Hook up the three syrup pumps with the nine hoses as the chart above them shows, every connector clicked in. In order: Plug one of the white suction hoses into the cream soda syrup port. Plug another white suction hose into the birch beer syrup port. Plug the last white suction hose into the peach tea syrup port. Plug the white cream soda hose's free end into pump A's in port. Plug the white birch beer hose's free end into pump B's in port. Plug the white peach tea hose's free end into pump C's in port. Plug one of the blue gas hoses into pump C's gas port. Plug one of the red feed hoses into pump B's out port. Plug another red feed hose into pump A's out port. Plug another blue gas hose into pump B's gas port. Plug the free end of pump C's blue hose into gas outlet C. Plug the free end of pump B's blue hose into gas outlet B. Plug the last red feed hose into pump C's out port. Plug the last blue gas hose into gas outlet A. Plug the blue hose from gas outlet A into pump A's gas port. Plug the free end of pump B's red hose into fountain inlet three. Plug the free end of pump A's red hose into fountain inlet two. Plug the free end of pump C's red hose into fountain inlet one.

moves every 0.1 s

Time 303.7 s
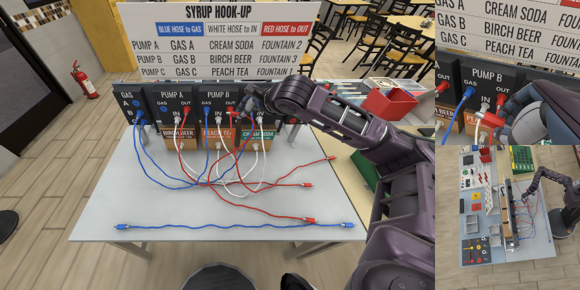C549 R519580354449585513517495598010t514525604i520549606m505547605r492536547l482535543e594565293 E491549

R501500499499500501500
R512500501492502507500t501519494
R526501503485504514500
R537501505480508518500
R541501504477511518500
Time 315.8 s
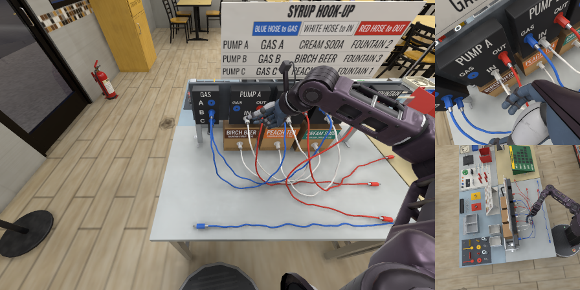C549 R529584349418557510552565555043t512512605i520567606m505567605r492533555l482533550e601557287 E491549

R474535462500485489500
R471542463502483488500
R468548467505481488500
R466551475508481489500
R464554481510481490500e478527516
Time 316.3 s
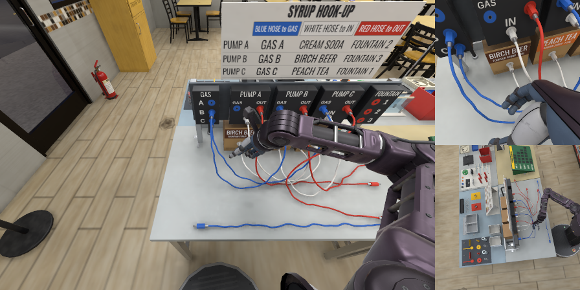C549 R516604333430571493547553571043t512512605i520567606m505567605r492533555l482533550e596566292 E491549

R464555482511482492500e475530514
R465556480512483493500e474535510
R467554473514485493500e474540504
R469552466516486493500e474543499
R472547459517486494500e475544492
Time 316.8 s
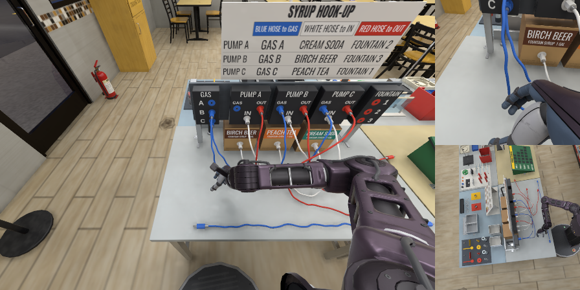C549 R498634320445583491526527593043t512512605i520567606m505567605r492533555l482533550e583584296 E491549

R476543453518486494500e477544487
R483536448520487494500e480541481
R490527448522487494500e488541471
R502515456521489494500e503534461
R511507466518491495500e513522462
